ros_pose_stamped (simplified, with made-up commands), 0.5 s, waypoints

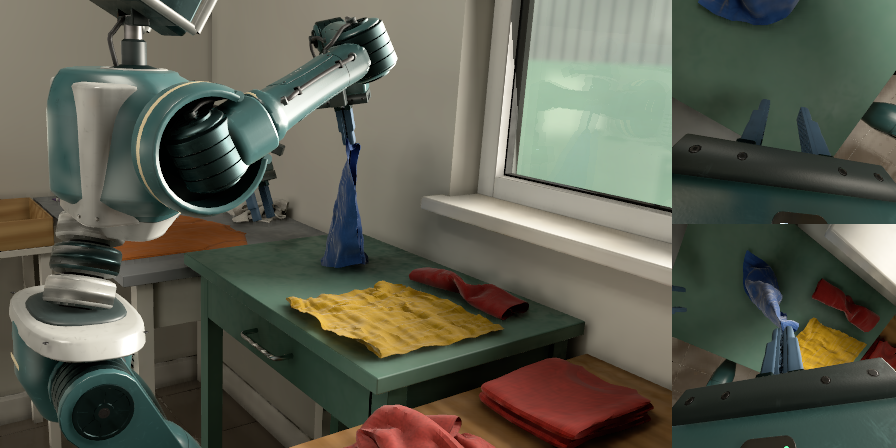R 499 82 1116, 26 0 -97, 67 -72 18, 2. L 423 300 916, 14 -34 -93, -93 -36 -1, 36. Base. Camera -340 -1106 1291, 55 80 -24, 83 -56 4
right_pose: {position: {x: 0.4993, y: 0.0816, z: 1.1164}, orientation: {x: 0.918, y: 0.373, z: 0.123, w: 0.047}}
right_gripper: {position: 0.0018}
left_pose: {position: {x: 0.4227, y: 0.3002, z: 0.9163}, orientation: {x: 0.808, y: -0.558, z: 0.157, w: 0.102}}
left_gripper: {position: 0.0362}
base: {forward: 0.0000, left: 0.0000, turn_left: 0.000}

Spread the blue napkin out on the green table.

right_pose: {position: {x: 0.5053, y: 0.0779, z: 1.1449}, orientation: {x: 0.961, y: 0.234, z: 0.149, w: 0.005}}
right_gripper: {position: 0.0004}
left_pose: {position: {x: 0.4160, y: 0.2955, z: 0.9294}, orientation: {x: 0.827, y: -0.502, z: 0.220, w: 0.126}}
left_gripper: {position: 0.0398}
